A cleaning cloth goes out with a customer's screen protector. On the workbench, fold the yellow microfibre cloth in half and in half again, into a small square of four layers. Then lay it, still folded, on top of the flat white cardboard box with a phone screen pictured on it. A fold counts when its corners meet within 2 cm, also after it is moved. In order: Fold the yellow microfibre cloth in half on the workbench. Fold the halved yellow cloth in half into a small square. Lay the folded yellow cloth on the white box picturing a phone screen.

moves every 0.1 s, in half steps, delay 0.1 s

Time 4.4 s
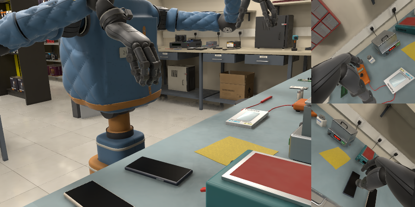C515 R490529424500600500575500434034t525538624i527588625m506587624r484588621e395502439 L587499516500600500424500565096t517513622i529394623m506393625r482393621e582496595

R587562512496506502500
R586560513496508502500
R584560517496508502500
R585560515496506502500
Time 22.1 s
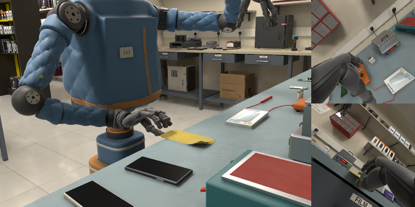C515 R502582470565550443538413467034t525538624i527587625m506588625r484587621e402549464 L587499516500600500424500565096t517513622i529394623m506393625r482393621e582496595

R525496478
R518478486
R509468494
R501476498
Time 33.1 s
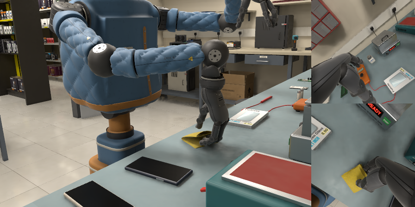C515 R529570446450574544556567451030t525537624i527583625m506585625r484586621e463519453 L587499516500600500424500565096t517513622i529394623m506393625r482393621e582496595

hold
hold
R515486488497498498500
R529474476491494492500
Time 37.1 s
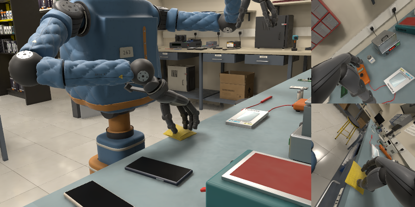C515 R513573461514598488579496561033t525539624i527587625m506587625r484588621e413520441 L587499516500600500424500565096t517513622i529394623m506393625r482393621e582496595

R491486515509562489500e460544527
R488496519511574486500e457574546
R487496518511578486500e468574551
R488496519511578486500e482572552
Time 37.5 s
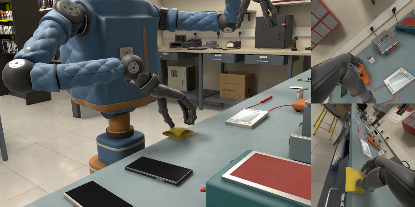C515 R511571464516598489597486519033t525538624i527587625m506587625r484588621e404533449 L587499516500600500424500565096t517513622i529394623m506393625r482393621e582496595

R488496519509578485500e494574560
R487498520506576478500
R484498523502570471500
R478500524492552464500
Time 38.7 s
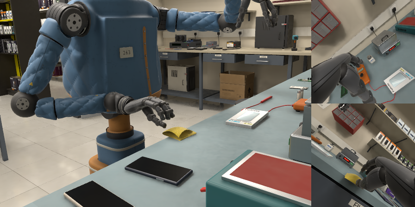C515 R502575473559561448546421460033t525538624i527587625m506587625r484588621e385557491 L587499516500600500424500565096t517513622i529394623m506393625r482393621e582496595

R521524485490500489500
R529510476
R527498475
R517482484500500500500
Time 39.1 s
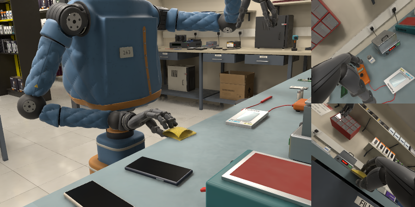C515 R507582470565550443538413467033t525538624i527587625m506587625r484588621e392560491 L587499516500600500424500565096t517513622i529394623m506393625r482393621e582496595

R505472496
R500480500
hold
hold
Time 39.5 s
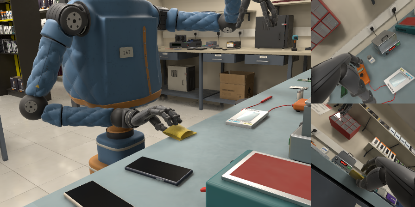C515 R509578468565550443538414467033t525538624i527587625m506587625r484588621e392560491 L587499516500600500424500565096t517513622i529394623m506393625r482393621e582496595

hold
R497496501
Ri500497500
Ri499486500
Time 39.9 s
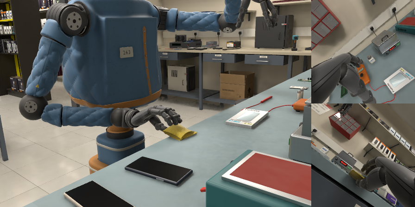C515 R509578468565550443538413467033t525538624i527587625m506587625r484588621e392560491 L587499516500600500424500565096t517513622i529394623m506393625r482393621e582496595

Ri499492502
Ri499488500
R499498502i499488499
Ri499485498
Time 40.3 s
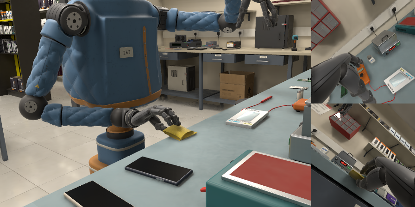C515 R509578468565550443538414467026t525538624i526572625m506587625r484588621e392560491 L587499516500600500424500565096t517513622i529394623m506393625r482393621e582496595

Ri499488498
Ri499488498
Ri499488497
Ri499488497
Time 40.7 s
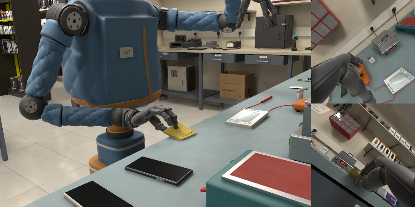C515 R509578468565550443538413467022t525536624i525560624m506587625r484588621e392560491 L587499516500600500424500565096t517513622i529394623m506393625r482393621e582496595

Ri499488497
Ri499490497
hold
hold
R504478500502500501500
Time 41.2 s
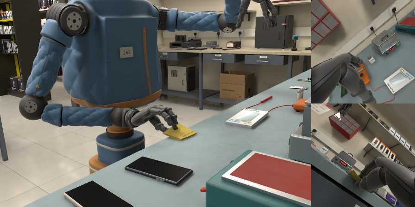C515 R509578468565550443538413467023t525533625i524557624m506587625r484588621e392560491 L587499516500600500424500565096t517513622i529394623m506393625r482393621e582496595

R510446499506500506500
R527430505506500509500
R547432515505498508500
R570446524504498505500e576526507
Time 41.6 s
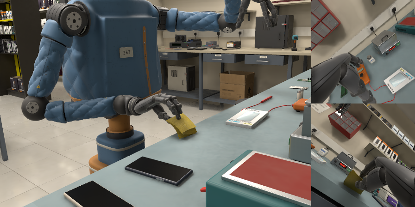C515 R515566470563556446542417464022t525533625i524555623m506587625r484588621e396562492 L587499516500600500424500565096t517513622i529394623m506393625r482393621e582496595

R586460532e598528513
R596472536502498501500e607524521
R597482537502498504500e606514526
R596490538502498504500e605506525
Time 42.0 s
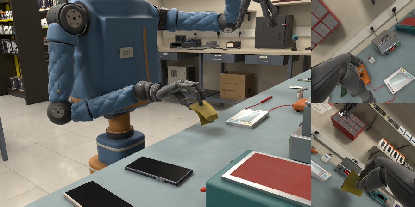C515 R536560477562558447545419463023t525532625i524555623m506587625r484588621e419567497 L587499516500600500424500565096t517513622i529394623m506393625r482393621e582496595

R596494538502498501500
R597498537502498501500
R597496537503498502500
R597496537503496502500e601472504
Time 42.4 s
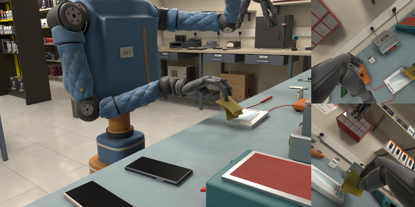C515 R558559485561560449547420462023t525532625i524555623m506587625r484588621e441566504 L587499516500600500424500565096t517513622i529394623m506393625r482393621e582496595

R596498538503496502500e604458477
R591502535503498502500e602448472
R583508533502498504500e595444479
R549520523504498505500e563458482
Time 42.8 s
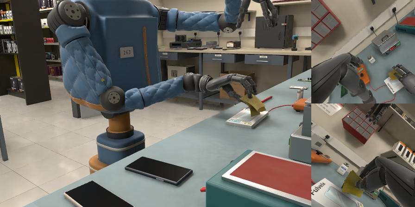C515 R579561493561563451549422461023t525532625i524555623m506587625r484588621e464555499 L587499516500600500424500565096t517513622i529394623m506393625r482393621e582496595

R506534513504500505500e522482483
R477536507504500505500e495498478
R467530503506500506500e486502473
R465522504506500506500e485500472
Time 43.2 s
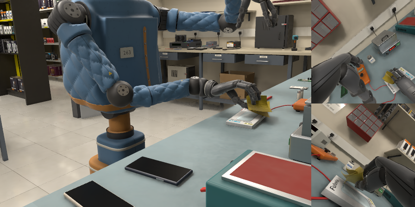C515 R578569496558567453552425459023t524532625i524554623m506587625r484588621e465553495 L587499516500600500424500565096t517513622i529394623m506393625r482393621e582496595

R464516506506500506500e485498472
R473508502e489498479
R488502500
hold
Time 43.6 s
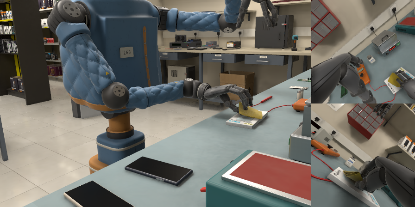C515 R573571496556569455554428457023t524532625i524554623m506587625r484588621e462553491 L587499516500600500424500565096t517513622i529394623m506393625r482393621e582496595

R497498501t501511498
Rt502517495i500502501
Rt503519494i501509501
Rt502515495i501510501
Rt501503499i501510501
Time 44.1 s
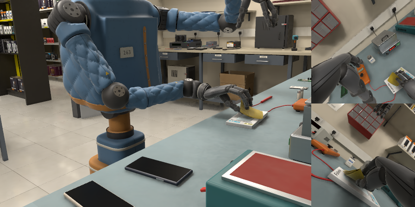C515 R573571496556569455554428457017t526543623i525565625m506587625r484588621e462553491 L587499516500600500424500565096t517513622i529394623m506393625r482393621e582496595

Rt499496501i501512501
Rt499494502i501512500
Ri501511500
Rt500497501i501512499
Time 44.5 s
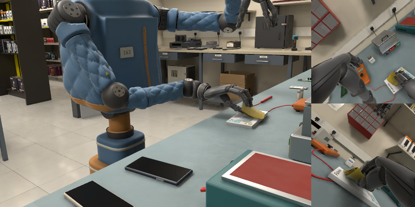C515 R573571496556569455554428457028t525539624i526579625m506587625r484588621e462553491 L587499516500600500424500565096t517513622i529394623m506393625r482393621e582496595

hold
Rt500499500
hold
hold
hold
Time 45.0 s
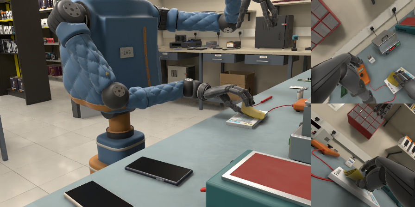C515 R573571496556569455554428457034t525537624i527587625m506587625r484588621e462553491 L587499516500600500424500565096t517513622i529394623m506393625r482393621e582496595

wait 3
R496496500
hold
hold
R479498503
R461496506500498500500
R451488503500494500500
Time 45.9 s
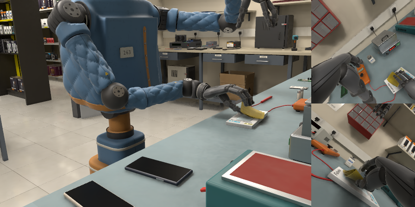C515 R570571497556569455554428457034t525537624i527587625m506587625r484588621e459555489 L587499516500600500424500565096t517513622i529394623m506393625r482393621e582496595

R453476497500490500500
R457458478500480500500e457492433
R463440458502470501500e450474406
R465436436501468503500e444456393
